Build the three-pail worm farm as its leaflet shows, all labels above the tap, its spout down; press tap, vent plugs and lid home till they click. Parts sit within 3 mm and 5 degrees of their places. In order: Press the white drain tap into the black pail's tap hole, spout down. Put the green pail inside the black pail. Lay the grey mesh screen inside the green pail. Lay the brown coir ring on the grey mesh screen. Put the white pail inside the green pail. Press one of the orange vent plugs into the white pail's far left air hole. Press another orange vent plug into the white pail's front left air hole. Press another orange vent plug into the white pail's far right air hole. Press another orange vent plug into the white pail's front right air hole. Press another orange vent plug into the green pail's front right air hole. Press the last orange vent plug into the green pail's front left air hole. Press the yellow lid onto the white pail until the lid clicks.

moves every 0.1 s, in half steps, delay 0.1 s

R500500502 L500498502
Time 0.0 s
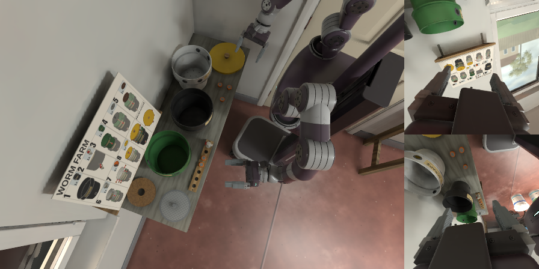C572 R549730419472590466588510453094e611626431 L523740288400507503494458409094e581667291

E490497
E466490
E440482
E426478
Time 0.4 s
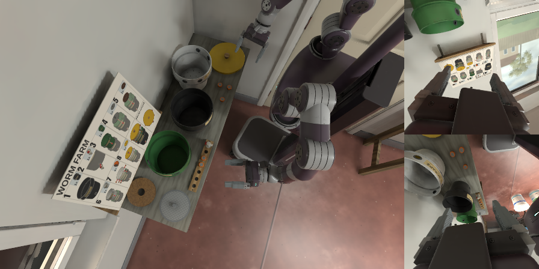C572 R549730419472590467588510453094e610626431 L523740288400507503494458409094e581667291

E435480
hold
hold
hold
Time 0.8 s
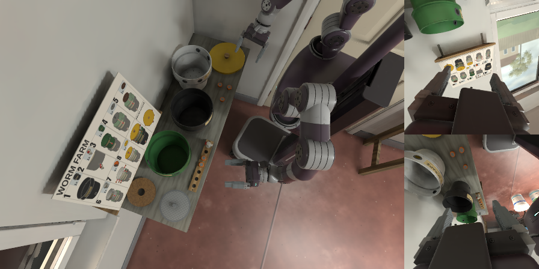C572 R549730419472590467588510453094e610626431 L523740288400507503494458409094e581667291

hold
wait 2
R502498503
R487504510505492504460
R449520531522474513460
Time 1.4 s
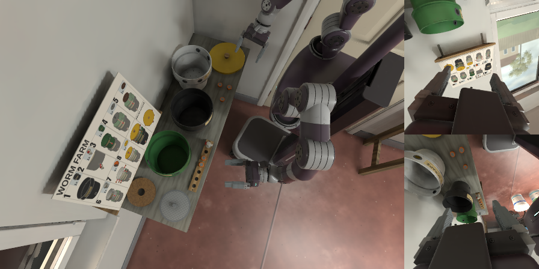C572 R549730419472590467588511454094e610626431 L523740288400507503494458409094e581667291

R419532547535460519460
R406536553539454518470
R404534554539452518500
R404532554541452517500
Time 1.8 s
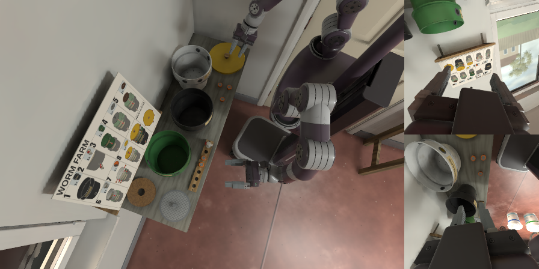C572 R534736427469593479594527482028e598631433 L523740288400507503494458409094e581667291

R409532554542452514500
R409532554543452513500
R406534553544452511500
R406534550543452509500
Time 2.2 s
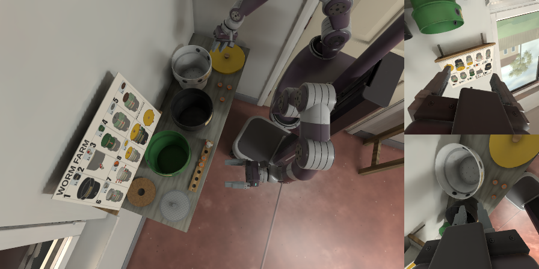C572 R513744439465593495590535527028e583641435 L523740288400507503494458409094e581667291

R407532552544454506500
R407532552544454503500
R407532552546454502500
R409532554547454500500
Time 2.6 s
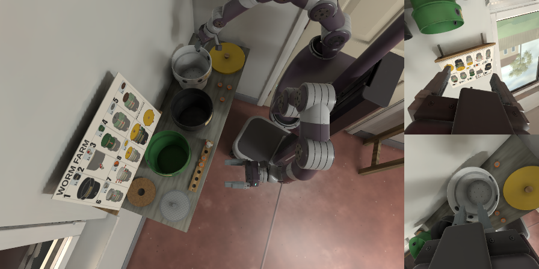C572 R492751450461591512571522567028e570656436 L522740288400507503494458409094e581667291

R424524544541462498500
R461512524523480500500
R491500508
hold
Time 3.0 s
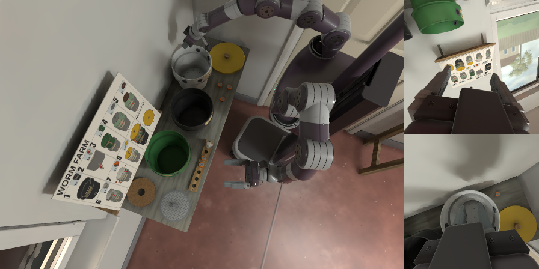C572 R476757459458587525550500586028e561672437 L522740289400508503494458409094e581667292

hold
hold
hold
R502498503
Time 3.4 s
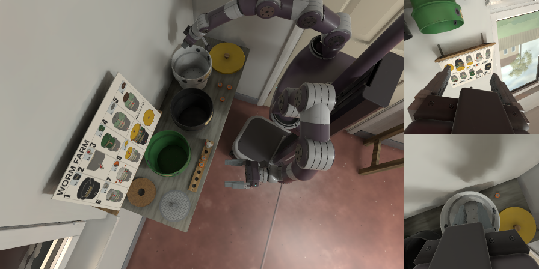C572 R476757459457587525550500586028e561672437 L523740288400507503494458409094e581667291

hold
hold
hold
B498500502
B488502511
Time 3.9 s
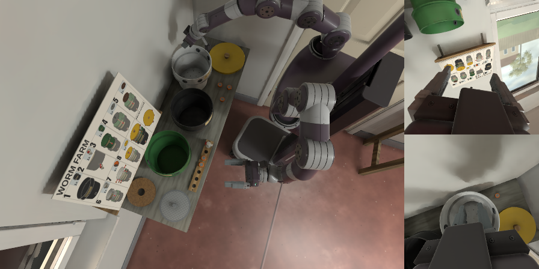C572 R476757459457587525550500586028e561672437 L522740288400507503494458409094e581667291

B473505523
B459506535
B451507542
B448507545
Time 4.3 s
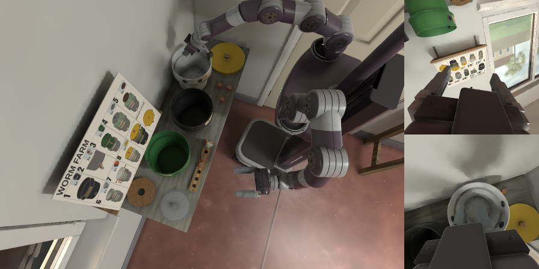C572 R480757438455587522543500590028e569671419 L540740272400508495501458409094e604667277

B450507543
B459506536
B472504525
B488502511
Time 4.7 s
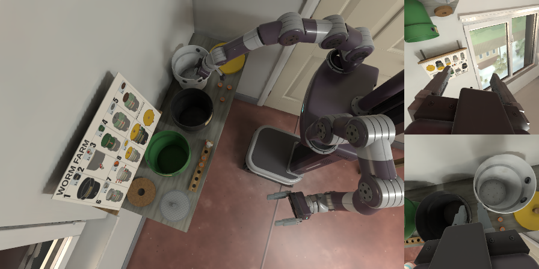C572 R491756409453586517533500594028e577672405 L569740251402507484512458410094e625667266

hold
hold
hold
hold
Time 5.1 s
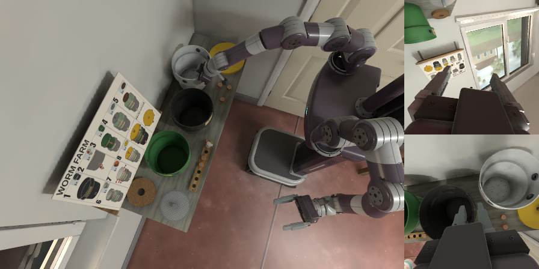C572 R491757406453587516531500595028e579672402 L572740249402508482513458410094e629667264

hold
hold
hold
hold
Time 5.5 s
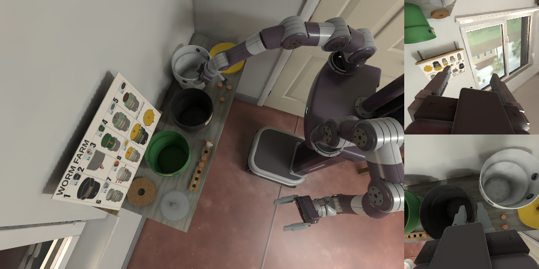C572 R492756405452587516531500595028e579672401 L573740248402507482513458410094e629667264

R501502502 L501502502
R503514501e499516498 L503514501e500516500
R504530501e500534500 L504530501e500532500
R503542501e500544500 L503542501e499544498
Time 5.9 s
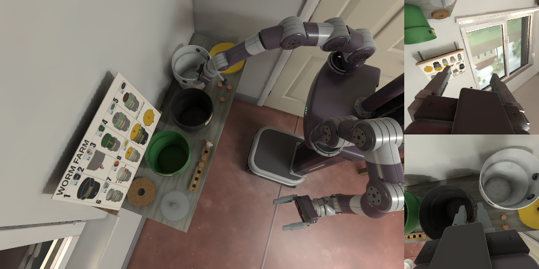C572 R491758406453587516531500595028e579674401 L572742248402507482513458410094e629669264

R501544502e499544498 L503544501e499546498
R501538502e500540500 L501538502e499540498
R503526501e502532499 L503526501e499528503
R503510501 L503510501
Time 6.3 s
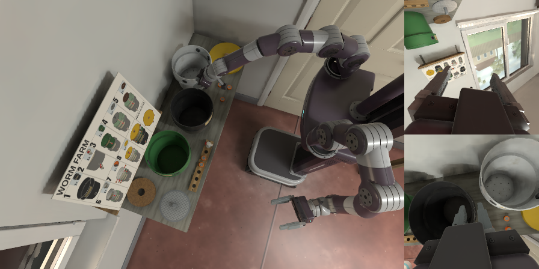C572 R491768406453587516531500595028e579683401 L572751248402507482513458410094e629678263

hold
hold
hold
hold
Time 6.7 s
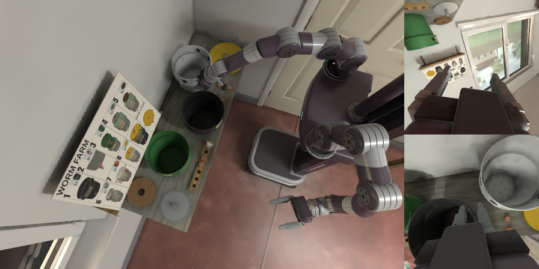C572 R491770406453587516531500595028e579685401 L572753248402507482513458410094e629680264

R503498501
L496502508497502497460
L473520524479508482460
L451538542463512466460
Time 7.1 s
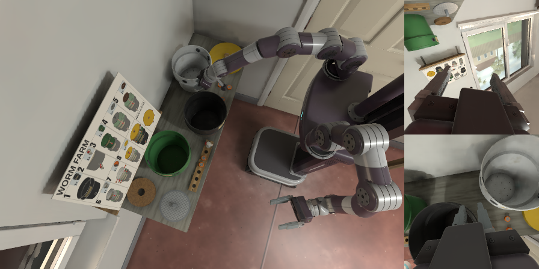C572 R491769405453587516531500595028e579685401 L571754249402510483511455411076e627679264

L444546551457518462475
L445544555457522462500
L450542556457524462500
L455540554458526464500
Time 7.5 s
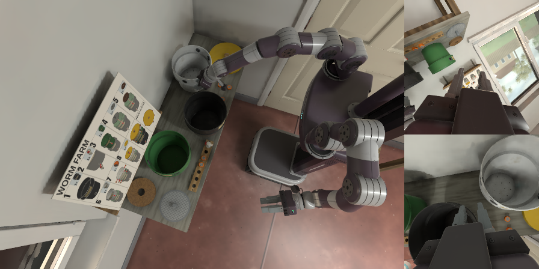C572 R491770406453587516531500595028e579685401 L560763259405530490487432428036e616676268

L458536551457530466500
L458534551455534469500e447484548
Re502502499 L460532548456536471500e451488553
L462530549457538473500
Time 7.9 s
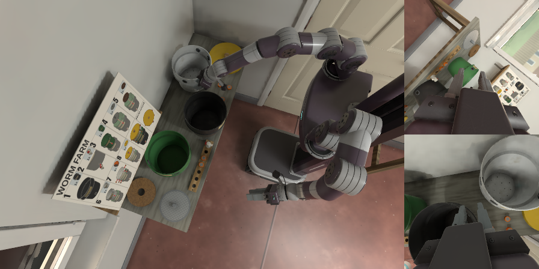C572 R491770405453587516531500595028e579685401 L549772270414551497454420461036e602673278

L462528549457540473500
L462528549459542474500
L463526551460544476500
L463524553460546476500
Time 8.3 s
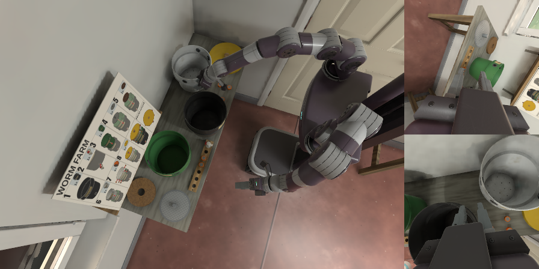C572 R491770406453587516531500595028e579685401 L539780281428569502431428510036e591672291

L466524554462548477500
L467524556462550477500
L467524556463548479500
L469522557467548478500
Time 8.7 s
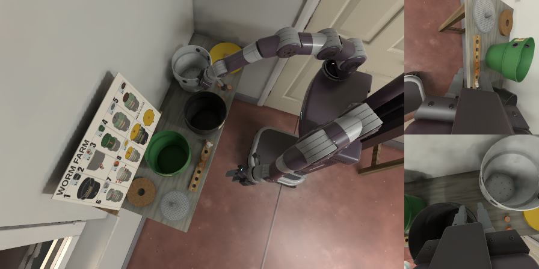C572 R491770405453587516531500595028e579685401 L531786293443582503433451555036e583673302

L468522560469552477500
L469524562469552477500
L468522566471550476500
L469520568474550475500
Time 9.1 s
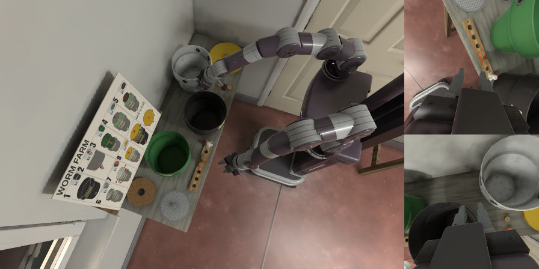C572 R491770405453587516531500595028e579685401 L523792306460592501455479587036e574676312

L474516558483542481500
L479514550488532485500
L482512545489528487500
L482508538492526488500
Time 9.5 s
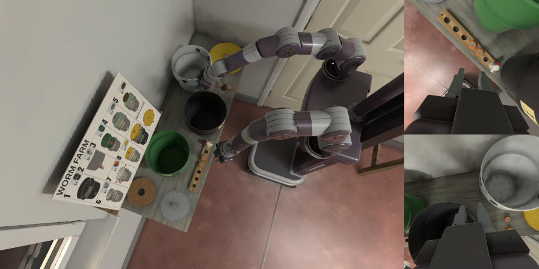C572 R491770406453587516531500595028e579685401 L517796317473596499478496598036e561676318

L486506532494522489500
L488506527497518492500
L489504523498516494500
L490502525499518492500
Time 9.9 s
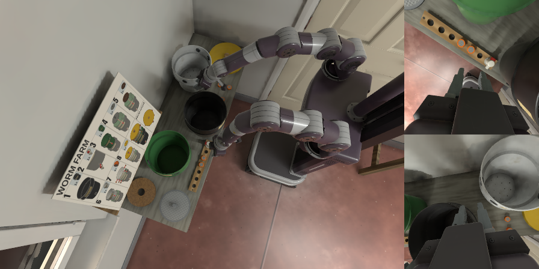C572 R491770406453587516531500595028e579685401 L514798324482598497496502600036e551676324

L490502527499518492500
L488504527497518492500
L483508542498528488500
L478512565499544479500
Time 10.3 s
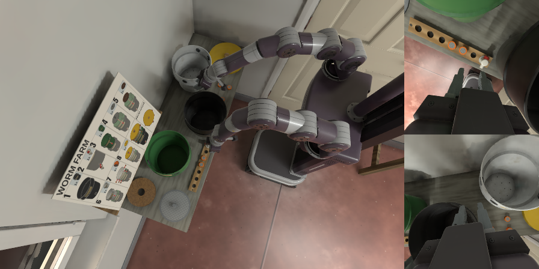C572 R491769405453587516531500595028e579685401 L511799329488599498510503599036e549679328

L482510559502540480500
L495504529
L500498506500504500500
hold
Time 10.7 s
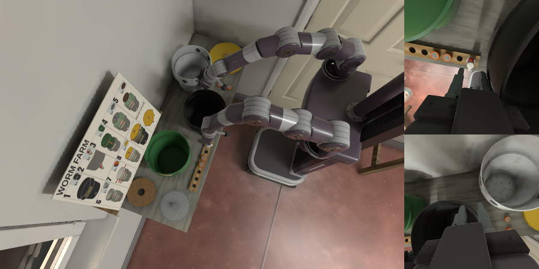C572 R491770406453587516531500595028e579685401 L507802340500600500533500594036e547687333

L502496499
R527504497 L502484499
R561512493500502500500 L502468499
R575518491 L504466501
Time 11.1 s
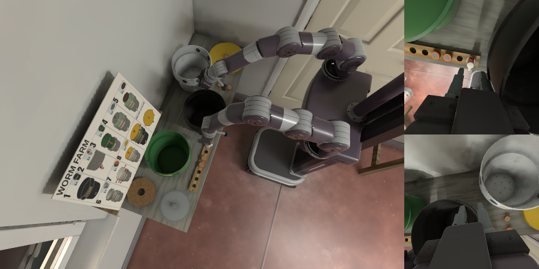C572 R493770405453587516531500595028e580683401 L507801340500600500534500594036e548686333

R573528491498502501500
R547542496
R517558500499502498500
R501564502
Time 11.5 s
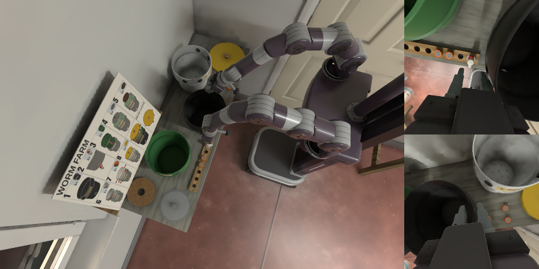C572 R507777404452586516532500595028e585679400 L508797339500600500534501594036e549682333

R503560501
R504542501
hold
R504500501
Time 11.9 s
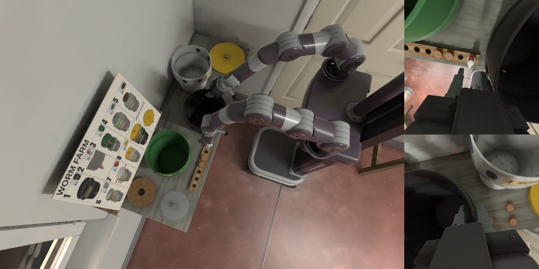C572 R506790404453587517533500594028e582689399 L507797340500600500534501594036e549682333

hold
hold
hold
hold
